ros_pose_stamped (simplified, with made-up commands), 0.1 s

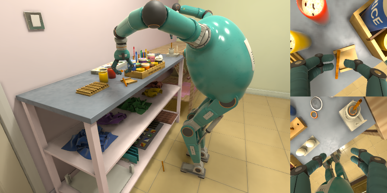R 373 -360 1043, -1 -1 -100, -55 -84 1, 61, tips 0 -40 145, 12 38 147, -12 38 147. L 440 384 893, 8 -7 -99, -69 -72 0, 21, tips 0 20 130, 12 -19 131, -12 -18 131. Base. Camera -127 1149 1167, 44 -80 -41, -88 -47 -3
right_pose: {position: {x: 0.3727, y: -0.3601, z: 1.0430}, orientation: {x: 0.959, y: -0.284, z: -0.003, w: 0.006}}
right_gripper: {position: 0.0608}
right_thumb: {thumb_x: 0.0000, thumb_y: -0.0395, thumb_z: 0.1454}
right_index: {index_x: 0.0115, index_y: 0.0383, index_z: 0.1469}
right_middle: {middle_x: -0.0115, middle_y: 0.0384, middle_z: 0.1466}
left_pose: {position: {x: 0.4401, y: 0.3841, z: 0.8925}, orientation: {x: 0.927, y: -0.370, z: 0.053, w: 0.019}}
left_gripper: {position: 0.0213}
left_thumb: {thumb_x: 0.0000, thumb_y: 0.0200, thumb_z: 0.1295}
left_index: {index_x: 0.0115, index_y: -0.0186, index_z: 0.1305}
left_middle: {middle_x: -0.0115, middle_y: -0.0182, middle_z: 0.1308}
base: {forward: 0.0000, left: 0.0000, turn_left: 0.000}

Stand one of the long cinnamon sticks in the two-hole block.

right_pose: {position: {x: 0.3728, y: -0.3602, z: 1.0432}, orientation: {x: 0.959, y: -0.284, z: -0.003, w: 0.006}}
right_gripper: {position: 0.0610}
right_index: {index_x: 0.0115, index_y: 0.0386, index_z: 0.1470}
right_middle: {middle_x: -0.0115, middle_y: 0.0379, middle_z: 0.1467}
left_pose: {position: {x: 0.4398, y: 0.3838, z: 0.8893}, orientation: {x: 0.920, y: -0.388, z: 0.054, w: 0.021}}
left_gripper: {position: 0.0212}
left_thumb: {thumb_x: 0.0000, thumb_y: 0.0200, thumb_z: 0.1289}
left_index: {index_x: 0.0115, index_y: -0.0185, index_z: 0.1307}
left_middle: {middle_x: -0.0115, middle_y: -0.0185, middle_z: 0.1309}
